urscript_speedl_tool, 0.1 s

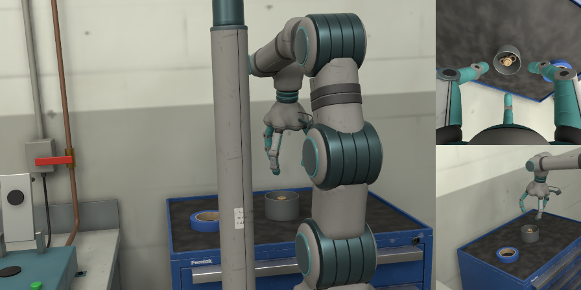R 176 296 1273, -3 98 19, -100 -3 -2, 94, tips 0 -57 179, 49 29 179, -49 28 179. Camera 468, -1 19 98, 100 4 0

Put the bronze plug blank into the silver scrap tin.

speedl(in_tool([0.049, -0.006, -0.098, -0.06, -0.31, 0.00]), a=5)
rq_move(124)
set_thumb([0.000, 0.000, 0.000])
set_index([0.000, 0.000, 0.000])
set_middle([0.000, 0.000, 0.000])
